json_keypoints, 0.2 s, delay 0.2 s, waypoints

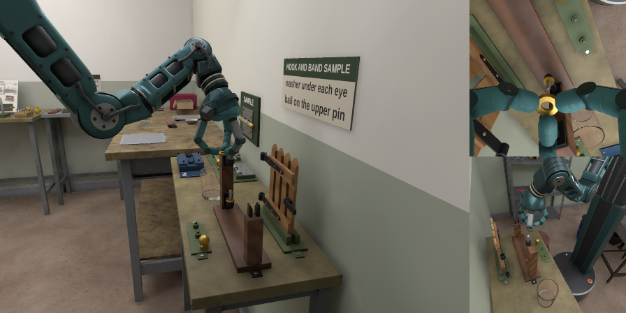R 518 52 1061, 6 2 -100, -40 92 -1, 18, tips 0 -18 136, 15 8 136, -15 8 136. Camera 264 -640 1277, 36 89 -29, 93 -38 1
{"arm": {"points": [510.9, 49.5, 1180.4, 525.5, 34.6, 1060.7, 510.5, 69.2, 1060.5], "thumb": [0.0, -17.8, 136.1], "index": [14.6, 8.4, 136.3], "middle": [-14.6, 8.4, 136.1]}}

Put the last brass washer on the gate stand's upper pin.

{"arm": {"points": [552.0, 92.9, 1205.0, 557.4, 82.9, 1085.0, 547.6, 103.6, 1085.0], "thumb": [0.0, -15.1, 134.1], "index": [11.6, 5.4, 134.2], "middle": [-11.6, 4.4, 134.1]}}
